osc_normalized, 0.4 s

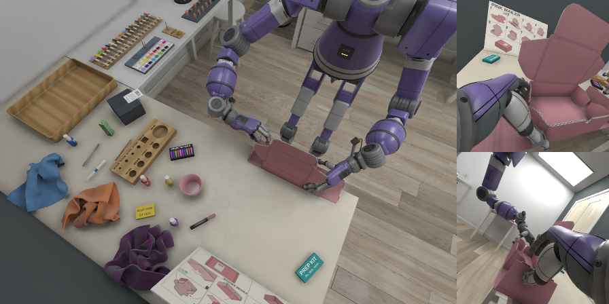R 452 -137 856, 1 61 -79, 2 79 61, 46, tips 15 17 124, 24 77 125, 6 78 125, -10 40 66. L 465 90 809, 3 -77 -64, -100 -2 -2, 96, tips 16 12 123, 21 -116 118, 4 -112 123, -11 -108 122. Base. Camera 958 24 1700, -41 -26 -88, -51 86 -2

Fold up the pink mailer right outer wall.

[-0.003, 0.161, 0.031, 0.255, -0.009, 0.001, -0.02, -0.001, -0.013, 0.001, 0.000, 0.000, 0.000, 0.000, 0.000, 0.000, 0.000, -0.003, 0.007, 0.000, 0.000, 0.000, 0.000, 0.000, 0.000, -1.00, 0.000, 0.000, 0.000, 0.000, 0.000, 0.000, 0.000, 0.000, 0.000, 0.000, 0.000, 0.000, 0.000, 0.000, 0.000]
